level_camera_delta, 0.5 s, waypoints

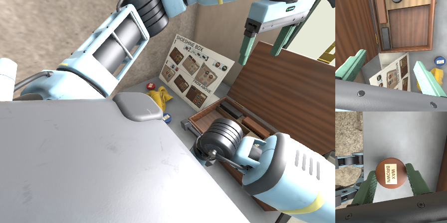R 78 450 162, -19 97 15, 63 0 78, 52. L 255 163 343, 15 99 3, -96 15 -25, 88. Base. Head 55 50. Camera 504, 0 76 65, 100 0 0

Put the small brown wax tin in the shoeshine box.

R590440487498496500490 L500500500 B500500500
